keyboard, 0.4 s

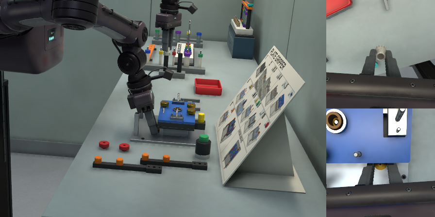R 5 500 1320, 34 94 0, 1 0 -100, 24. L 35 342 1728, 0 100 0, -48 0 -88, 17. Base. Camera 525, 2 32 95, 100 -6 0

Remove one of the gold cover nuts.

R> a4 r4 x24 L> x17
